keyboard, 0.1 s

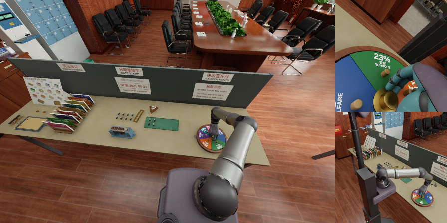R 398 907 452, 1 100 0, -8 0 -100, 38, tips 14 20 124, 23 74 125, 6 74 125, -10 39 63, -22 39 56. Base. Head 8 51. Camera 1755, 0 78 63, 100 0 0

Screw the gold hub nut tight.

> x1 middle 0 -1 0 little 0 0 1
